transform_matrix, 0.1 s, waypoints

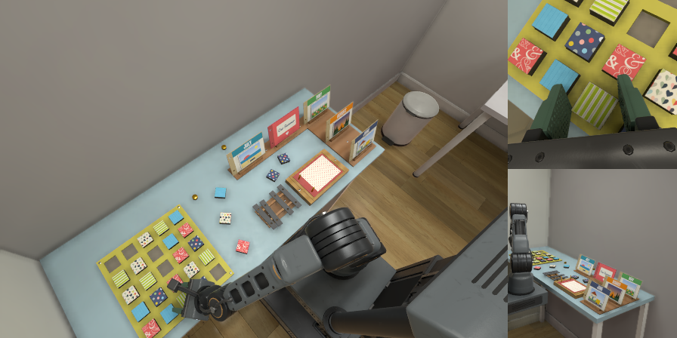R 304 464 45, 54 46 -70, 64 -77 0, 53. Base. Camera 143 387 920, 34 -37 -86, -68 -73 5
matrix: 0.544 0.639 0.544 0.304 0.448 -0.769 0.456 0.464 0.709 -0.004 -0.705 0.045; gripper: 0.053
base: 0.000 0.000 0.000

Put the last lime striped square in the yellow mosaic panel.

matrix: 0.544 0.639 0.544 0.304 0.448 -0.769 0.455 0.463 0.709 -0.004 -0.705 0.033; gripper: 0.049
